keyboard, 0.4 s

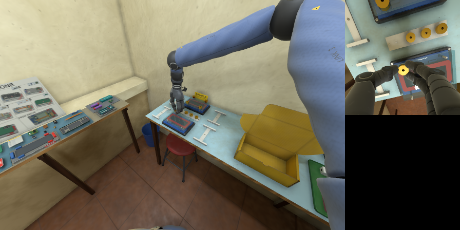R 26 514 669, 0 100 0, 55 0 -83, 15, tips 0 -21 176, 15 15 178, -15 18 178. Base. Camera 580, 0 65 76, 100 0 0

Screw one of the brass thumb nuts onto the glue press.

> d2 w1 e44 x15
